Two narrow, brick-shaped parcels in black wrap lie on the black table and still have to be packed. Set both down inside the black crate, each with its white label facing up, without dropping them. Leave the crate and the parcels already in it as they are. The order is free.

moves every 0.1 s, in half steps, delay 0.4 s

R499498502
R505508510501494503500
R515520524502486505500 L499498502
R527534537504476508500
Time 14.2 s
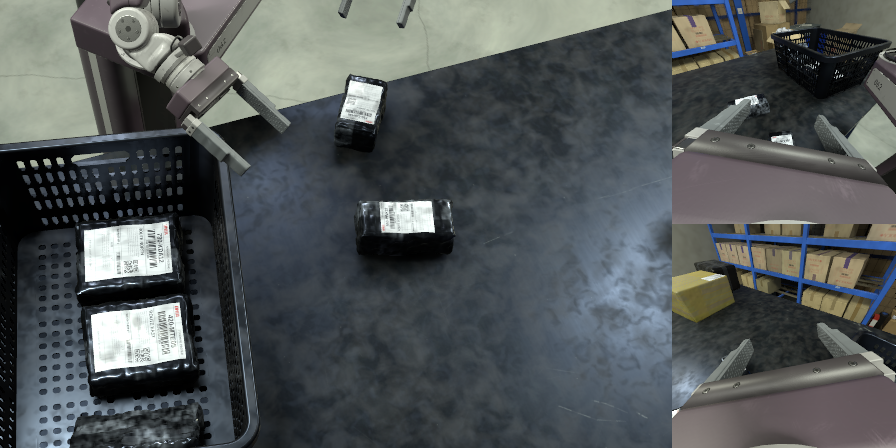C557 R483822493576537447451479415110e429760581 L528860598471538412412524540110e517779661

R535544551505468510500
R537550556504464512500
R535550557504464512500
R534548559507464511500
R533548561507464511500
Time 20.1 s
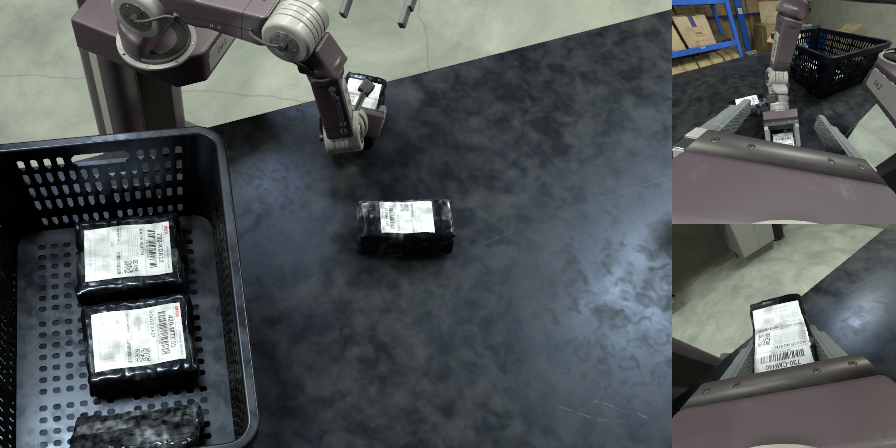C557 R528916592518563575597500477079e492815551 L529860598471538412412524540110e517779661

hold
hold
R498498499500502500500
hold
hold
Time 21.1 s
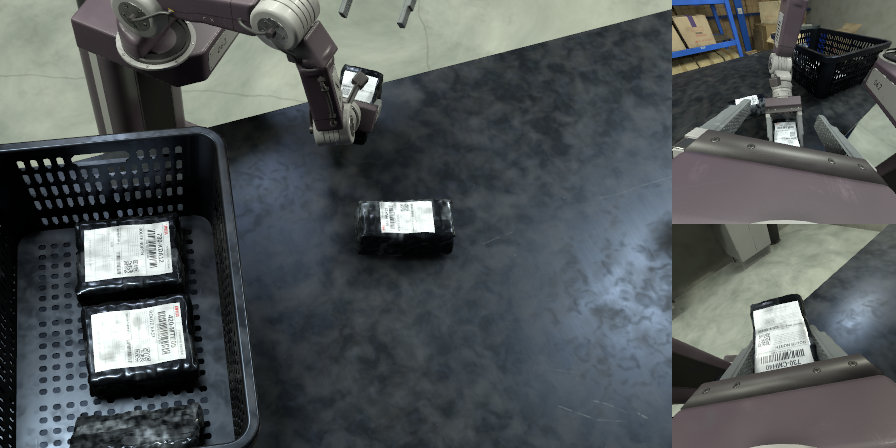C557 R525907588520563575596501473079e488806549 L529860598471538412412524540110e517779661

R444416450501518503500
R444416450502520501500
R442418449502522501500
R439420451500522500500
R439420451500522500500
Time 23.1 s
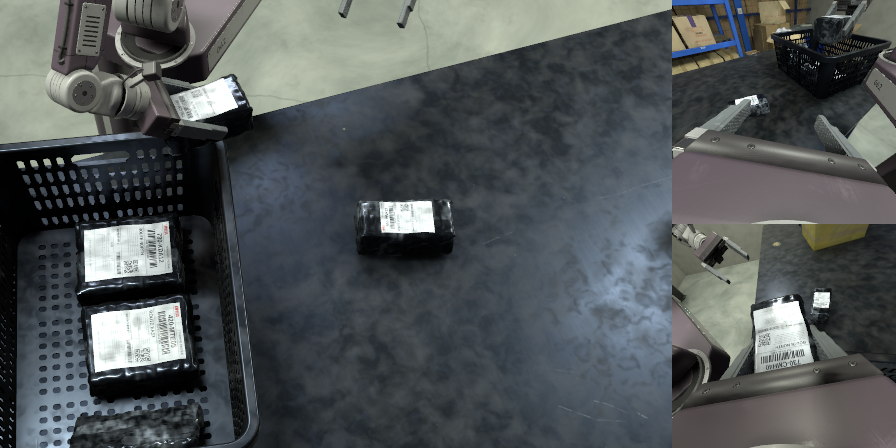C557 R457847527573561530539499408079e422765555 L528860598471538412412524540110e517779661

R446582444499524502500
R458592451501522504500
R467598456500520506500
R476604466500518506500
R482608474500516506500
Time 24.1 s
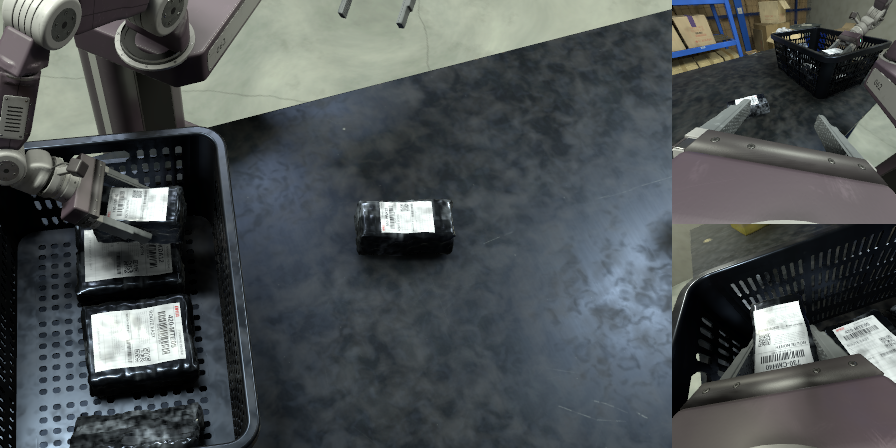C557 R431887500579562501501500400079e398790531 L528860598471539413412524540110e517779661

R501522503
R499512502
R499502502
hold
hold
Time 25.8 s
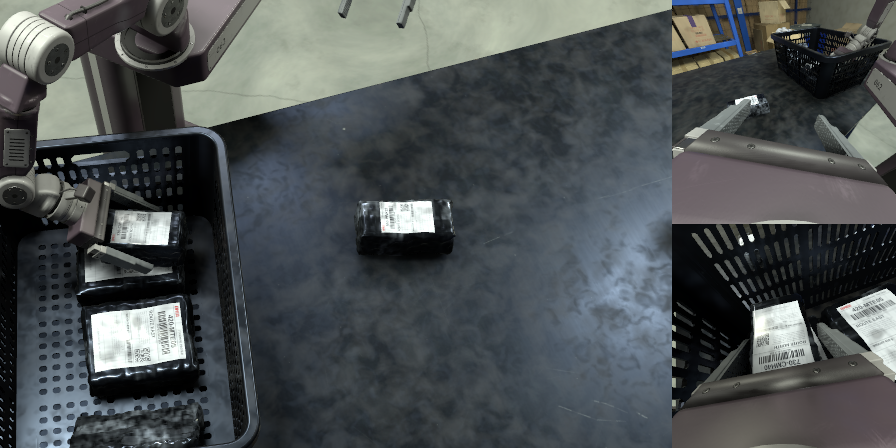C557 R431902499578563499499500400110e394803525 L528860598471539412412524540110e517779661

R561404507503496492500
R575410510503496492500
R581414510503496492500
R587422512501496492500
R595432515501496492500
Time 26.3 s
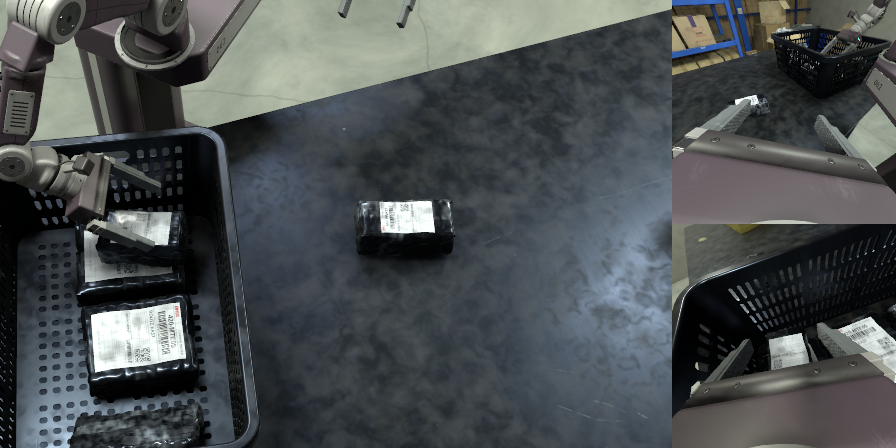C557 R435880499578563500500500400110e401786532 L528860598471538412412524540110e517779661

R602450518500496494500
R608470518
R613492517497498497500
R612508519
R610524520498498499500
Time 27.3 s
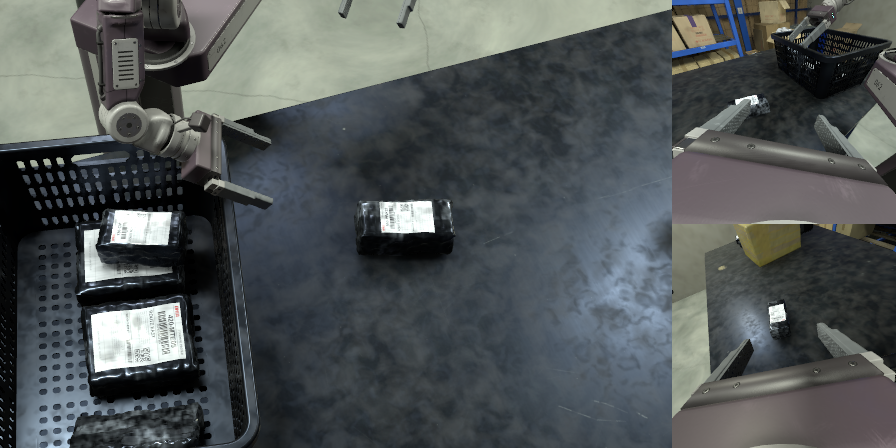C557 R486858507581558505506500400110e430770544 L528860598471539412412524540110e517779661

R593564520
R588568521
R586572522
R582572521498504499500
R574572518
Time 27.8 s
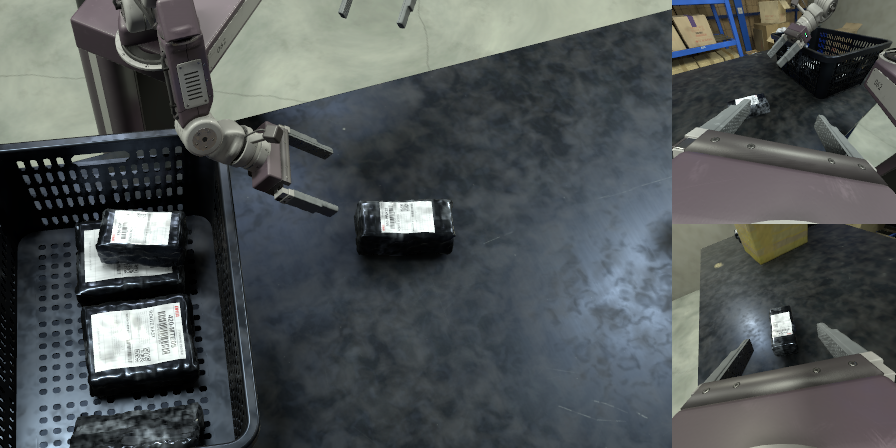C557 R513871511581559506507501400110e446777538 L528860598471539412412524540110e517779661

R562570516
R543558511
R523542506498502499500
R508522503
R501508503
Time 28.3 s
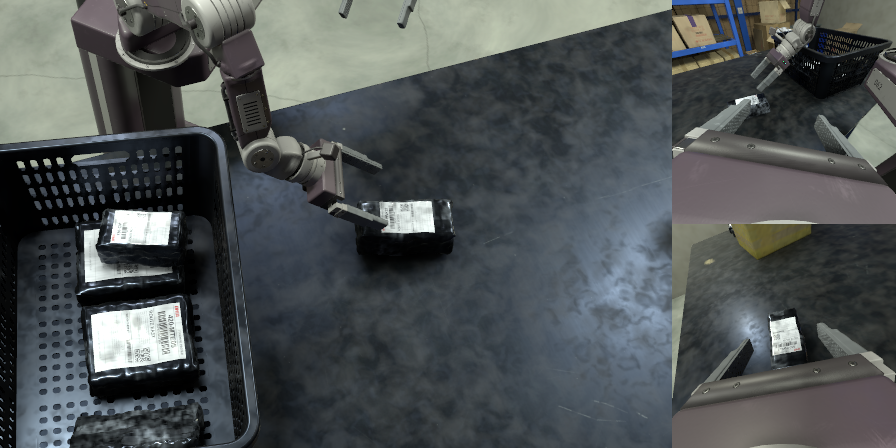C557 R535890516581559505505501400110e465791534 L529860598471539412412524540110e516779661

hold
hold
hold
hold
R497498501
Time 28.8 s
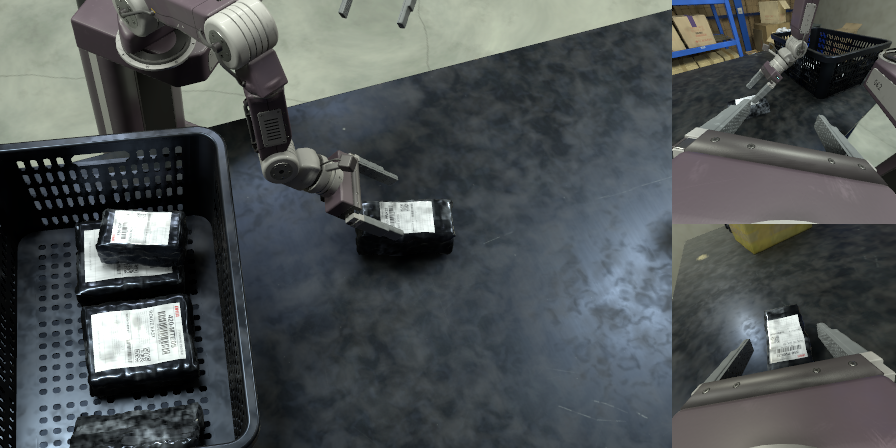C557 R542899518581559504505500400110e472800533 L528860598471538412412524540110e516779661

hold
hold
R497498501
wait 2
R505522504
R513544507
R518554504
R516554502
R514546503
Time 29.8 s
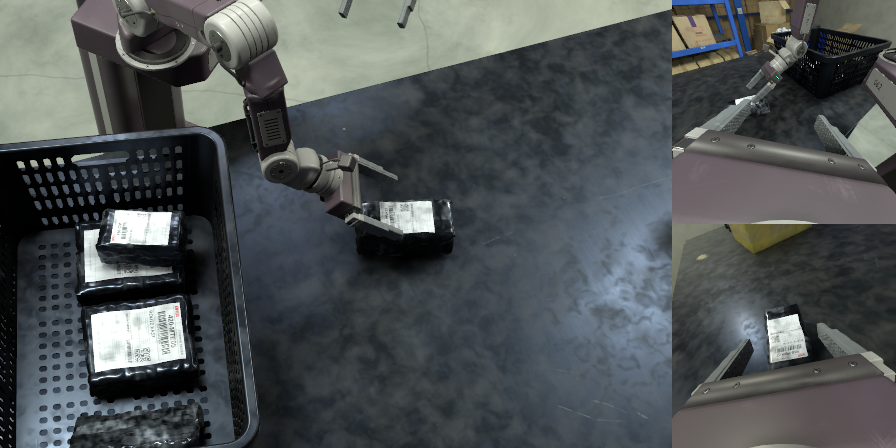C557 R542900518581559503504500400110e472800533 L528860598471538412412524540110e517779661

R509536503
R506526500
R504520501
R502510501
hold
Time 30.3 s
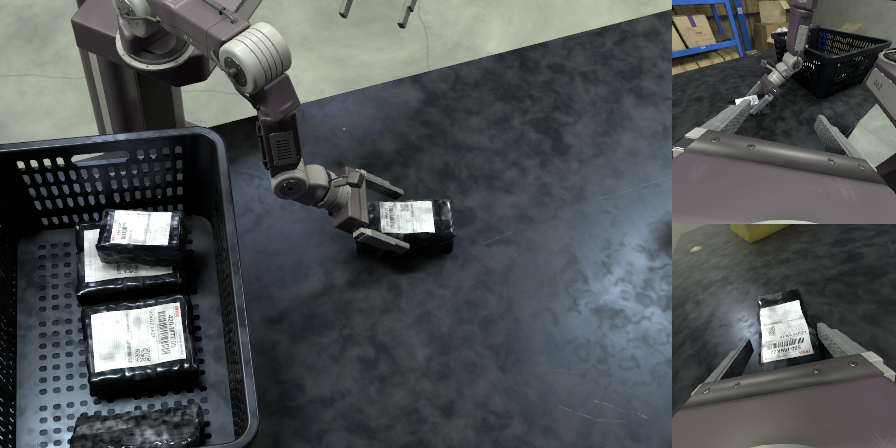C557 R547914519581559504505500400110e477812531 L529860598471538412412524540110e516779661

R499498502
R499498502500500500464
hold
hold
hold
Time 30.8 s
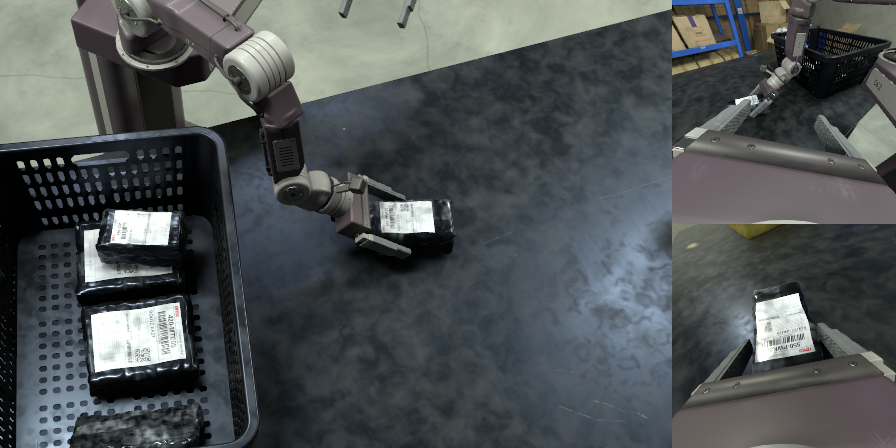C557 R548917519581559503504500400110e478817531 L529860598471538412412524540110e517779661

R497494501
R492474497500502500500
R488452492
R486442486500504500500
R484448486502504501500
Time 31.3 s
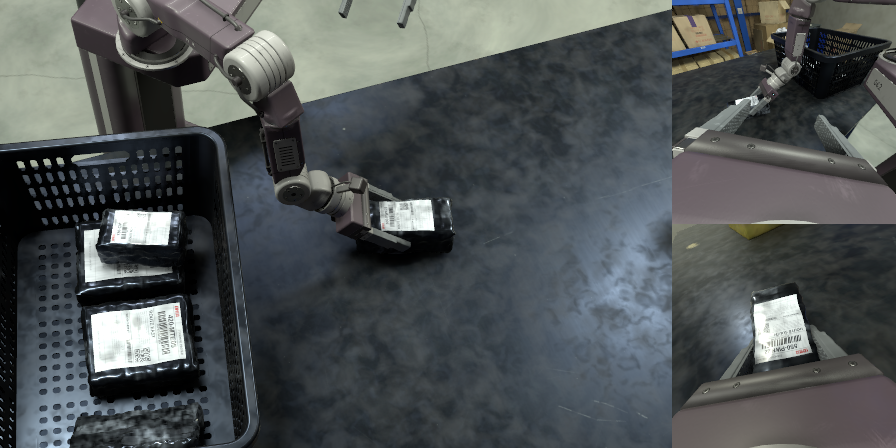C557 R548917519581559503504500400079e478817531 L529860598471538412412524540110e517779661

R488468492
hold
hold
hold
hold
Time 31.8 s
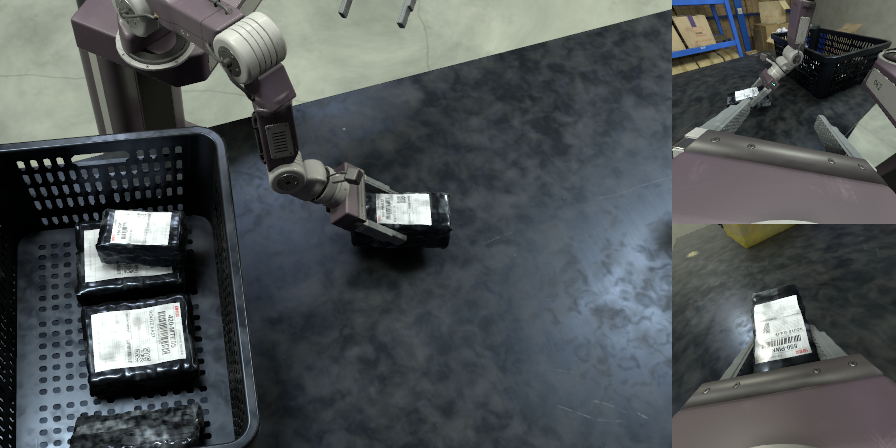C557 R545906516580559501501501400079e475807531 L528860598471538412412524540110e517779661

hold
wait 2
R486472491500504500500
R471446479500508500500
R456424467500512500500
R450416463500514500500
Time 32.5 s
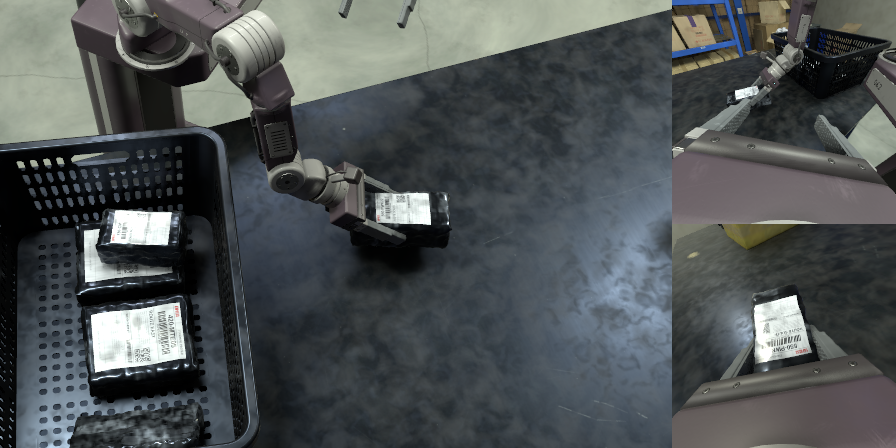C557 R544906516580559502502501400079e474806531 L528860598471538412412524540110e516779661

R445410459500514500500
R443410458500514500500
R441412458498516499500
R439412457496518499500
R435414455496518499500
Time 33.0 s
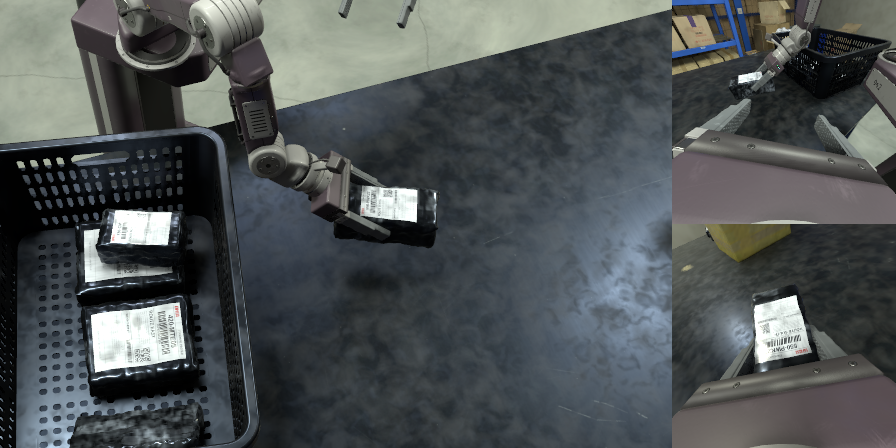C557 R535890508580560494492501400079e466793533 L528860598471538412412524540110e517779661

R433416457496520499500
R429420455496522499500
R424424456494522498500
R417432453494522498500
R411440451497522497500
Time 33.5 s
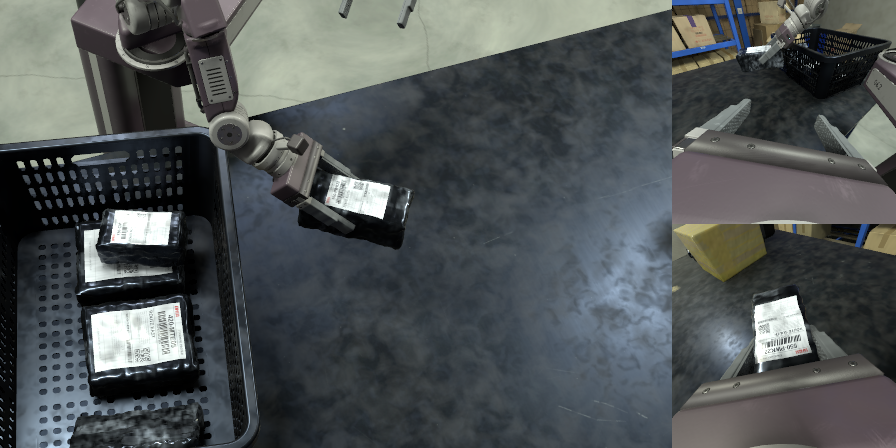C557 R519868497578559481477499403079e450776541 L528860598471538412412524540110e517779661

R405452451497522497500
R401464452497522497500
R398474453498524495500
R395482454499524496500
R393490455499522496500
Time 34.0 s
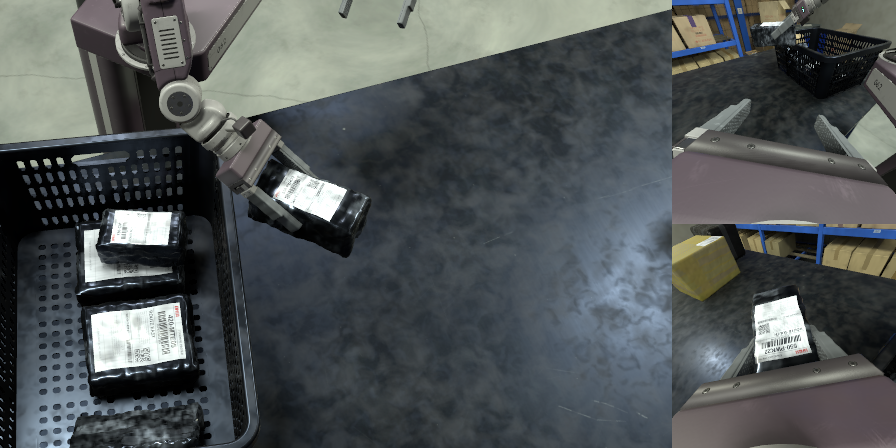C557 R498850484574557464458497409079e437767552 L529860598471538412412524540110e517779661

R393498455498522493500
R393508455498522493500
R395518456499520496500
R398530459501520498500
R403542461501518498500
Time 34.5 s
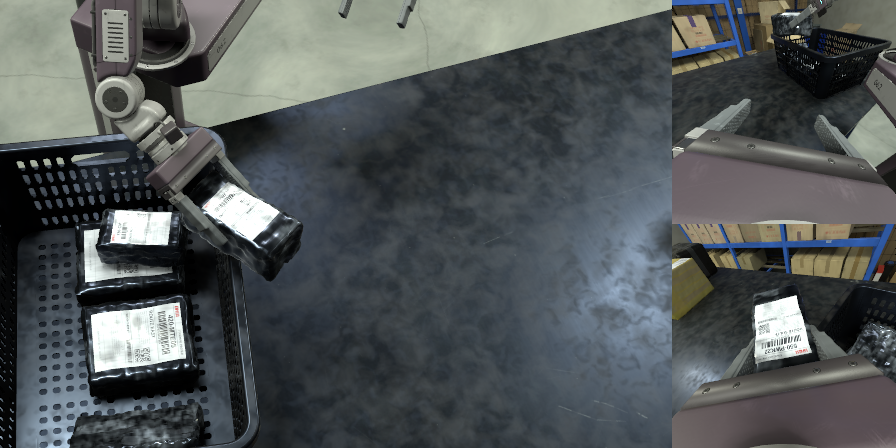C557 R471846472568553449441498419078e428765554 L528860598471538412412524540110e517779661

R414558463502514501500
R423574466505512504500
R439590474506508508500
R456600482506504508500
R472606490506502508500
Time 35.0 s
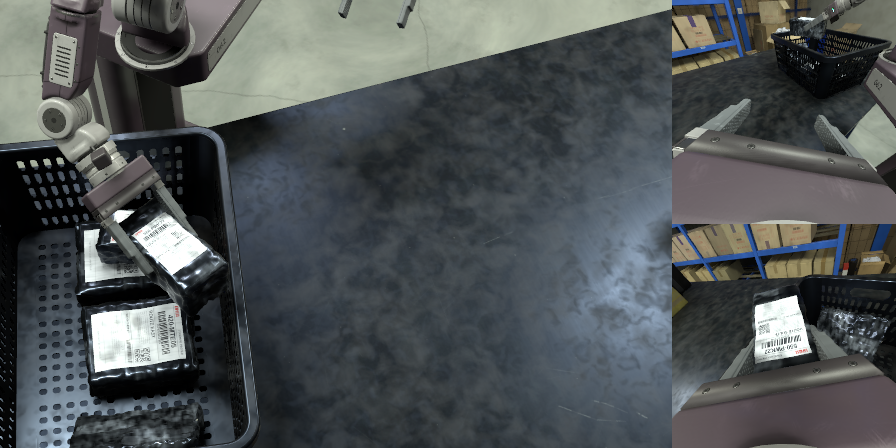C557 R444854461560551439428501430078e418771545 L528860598471538412412524540110e517779661

R485606495504502506500
R494598500
R499584504
R499564504
R501546504
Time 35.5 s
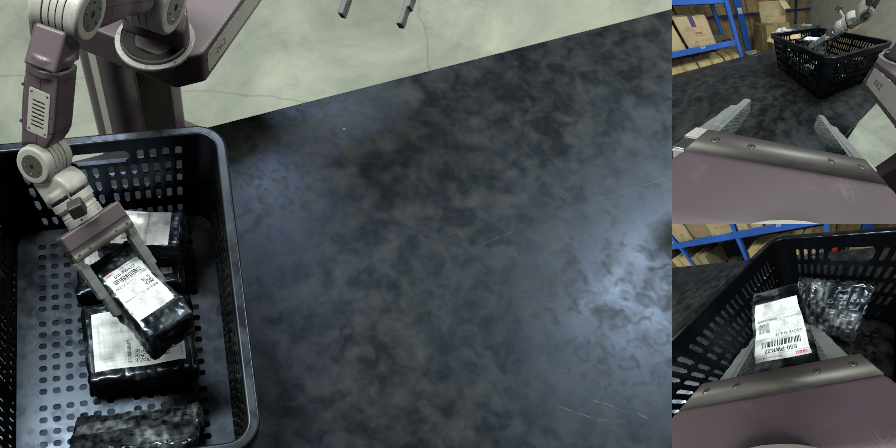C557 R432880455555557439425501433078e408785530 L528860598471539413412524540110e517779661

R501530503
R501522503
R499510502
hold
hold
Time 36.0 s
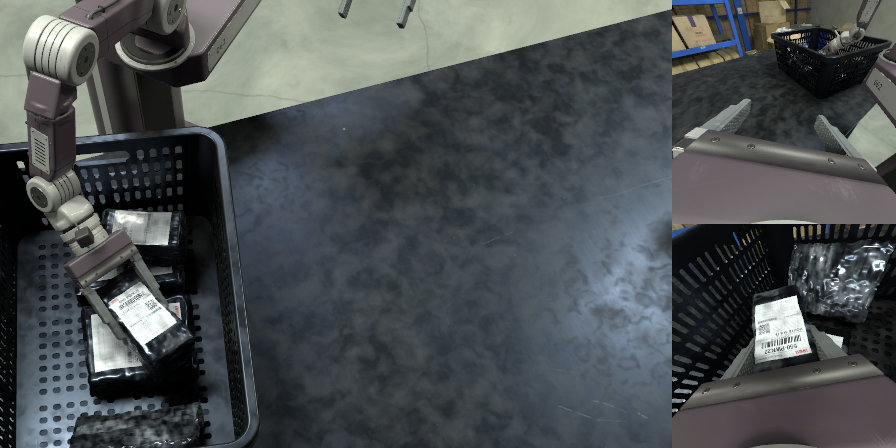C557 R431898455554558439425500434078e405800521 L528860598471539413412524540110e517779661

hold
hold
hold
R501502503501500503531
hold
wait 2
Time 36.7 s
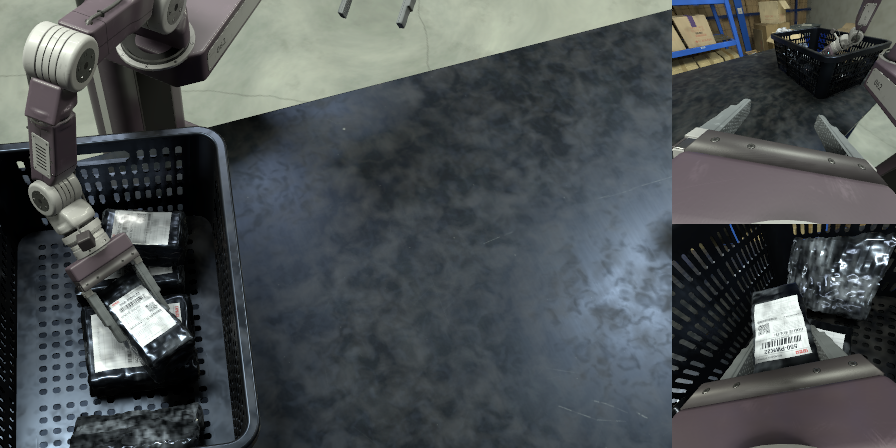C557 R431900455554558439425500434078e404802520 L528860598471538412412524540110e517779661

R499486502
R499460502
R501432504
R500408511
R499398521501498498500
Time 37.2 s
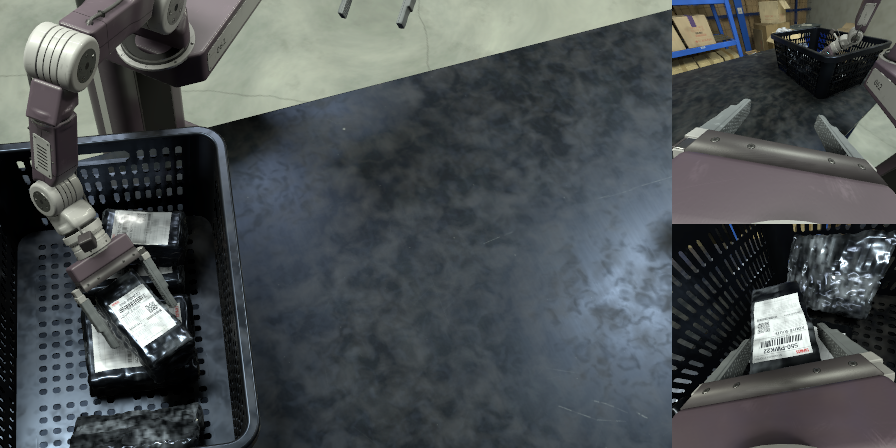C557 R431901455553559439425500434109e405802520 L528860598471539413412524540110e517779661

R500396536
R500400549
R501402556
R501406556
R502414554
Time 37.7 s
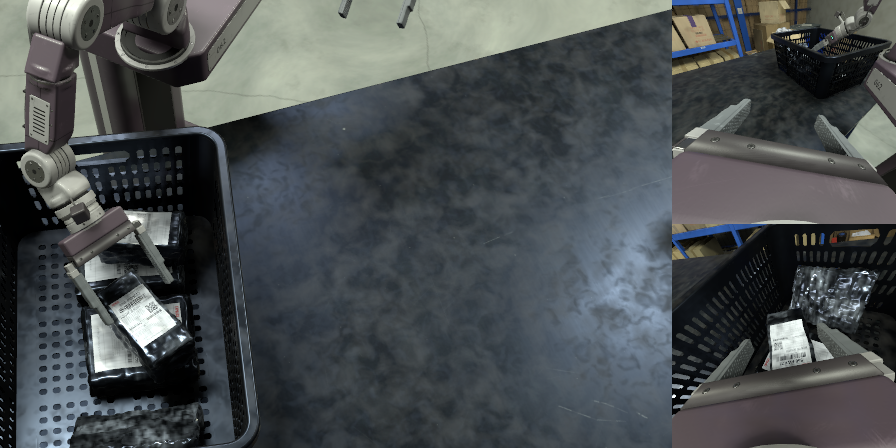C557 R431880458554559440425500434109e407788528 L528860598471538412412524540110e517779661

R501428545
R501446532500500500500
R501466520
R500484511
hold
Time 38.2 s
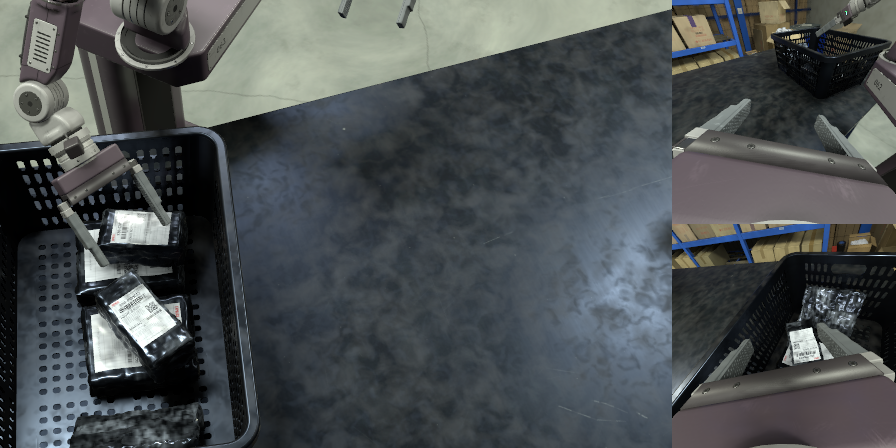C557 R431856472554559439425500434109e413769549 L528860598471538412412524540110e517779661

hold
hold
hold
hold
hold
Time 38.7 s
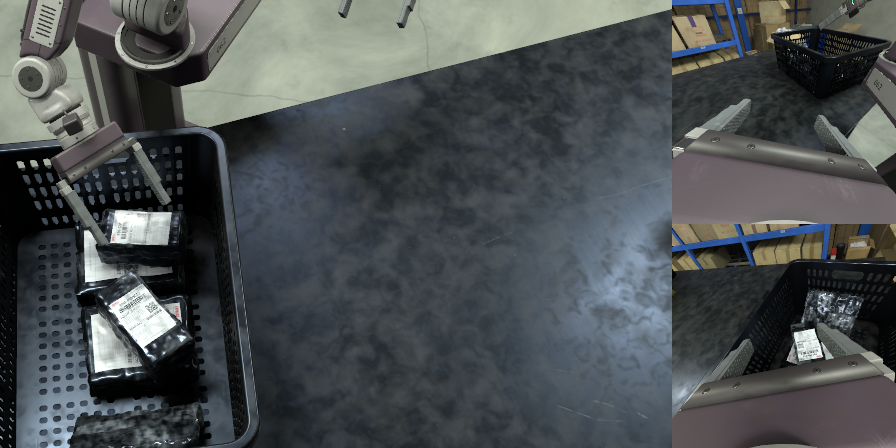C557 R431850475553559439425500434109e416765557 L528860598471538412412524540110e517779661

hold
hold
hold
hold
hold
